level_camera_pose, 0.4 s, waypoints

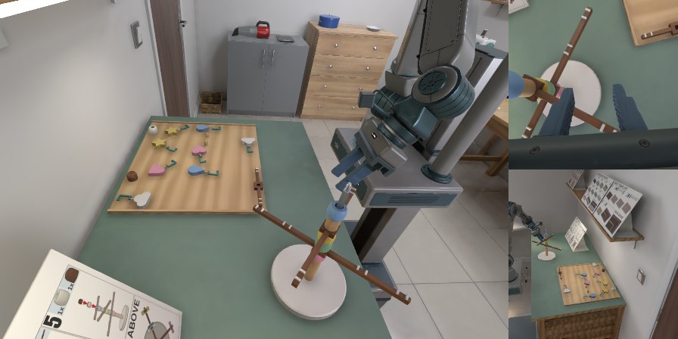R 210 338 396, -50 86 -2, 9 8 99, 41. Base. Camera 597, 5 64 77, 100 -8 0
R552585349450586498509508599041 B500500500

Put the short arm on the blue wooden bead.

R541601371469590531568498573041
